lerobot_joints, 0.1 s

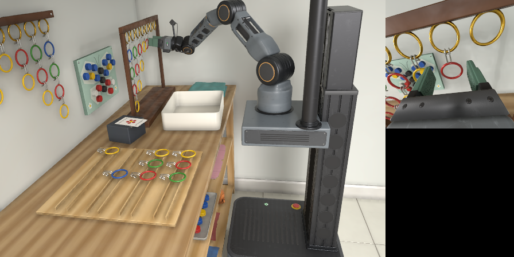R joints 37 41 84 131 58 -140, 666 -312 332, 99 5 15, 5 -100 -2, 67. Torso joints 469. Base. Camera 93 1307 580, 22 -89 -40, -98 -21 -7
{"j1.pos": 37.4, "j2.pos": 41.0, "j3.pos": 83.9, "j4.pos": 131.2, "j5.pos": 57.9, "j6.pos": -140.1, "grip.pos": 72, "t1.pos": 469.0, "forward.pos": 0.0, "left.pos": 0.0, "turn_left.pos": 0.0}

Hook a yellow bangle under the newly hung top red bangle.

{"j1.pos": 39.0, "j2.pos": 37.9, "j3.pos": 89.4, "j4.pos": 130.8, "j5.pos": 60.5, "j6.pos": -141.2, "grip.pos": 72, "t1.pos": 469.1, "forward.pos": 0.0, "left.pos": 0.0, "turn_left.pos": 0.0}
